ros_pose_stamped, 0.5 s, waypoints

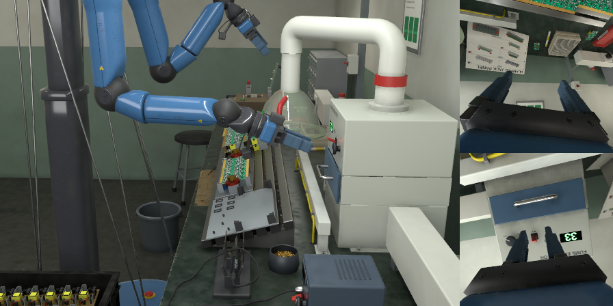R 601 -284 235, 93 0 -36, 0 100 0, 36. L 502 323 428, 64 16 -75, -6 99 16, 94. Base. Camera 452 -1659 608, -3 96 -28, 100 4 0
right_pose: {position: {x: 0.6009, y: -0.2841, z: 0.2346}, orientation: {x: 0.002, y: 0.825, z: -0.001, w: 0.565}}
right_gripper: {position: 0.0360}
left_pose: {position: {x: 0.5024, y: 0.3233, z: 0.4278}, orientation: {x: 0.000, y: 0.936, z: 0.087, w: 0.342}}
left_gripper: {position: 0.0940}
base: {forward: 0.0000, left: 0.0000, turn_left: 0.000}

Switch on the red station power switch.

right_pose: {position: {x: 0.5491, y: -0.4599, z: 0.2487}, orientation: {x: 0.002, y: 0.903, z: -0.001, w: 0.430}}
left_pose: {position: {x: 0.5017, y: 0.3231, z: 0.4282}, orientation: {x: 0.000, y: 0.936, z: 0.087, w: 0.342}}
base: {forward: 0.0000, left: 0.0001, turn_left: 0.000}
